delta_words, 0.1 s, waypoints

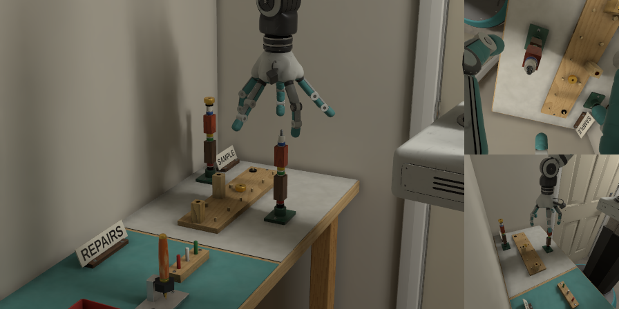R 91 475 1543, 0 100 0, -45 0 89, 135, tips 0 -74 147, 113 -37 129, 45 61 147, -45 61 147, -110 -35 132. Camera 683, 0 34 94, 100 0 0

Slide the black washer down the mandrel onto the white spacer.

R left 14 down 14 away 72 ccw 1 close 22t500506500i499501500m491488500r509488500l497499497
